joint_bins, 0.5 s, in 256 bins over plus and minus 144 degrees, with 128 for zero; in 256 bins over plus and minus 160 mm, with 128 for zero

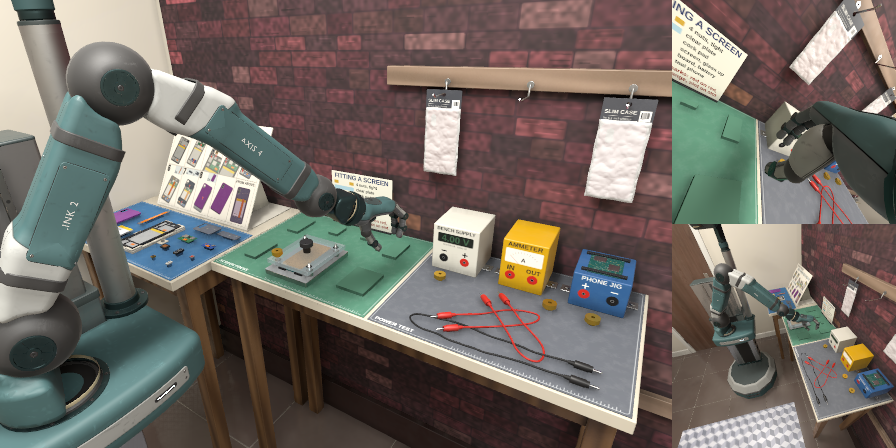R joints -70 24 110 -13 4, 256 603 102, 9 36 -93, 36 86 37, 39, tips 15 20 124, 23 74 125, 7 74 125. Torso joints 475. Base. Camera 673 -136 533, -54 73 -42, 81 58 -4

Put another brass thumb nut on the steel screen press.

133 136 110 148 139 104 128 128 128 128 128 128 128 128 128 128 128 128 128
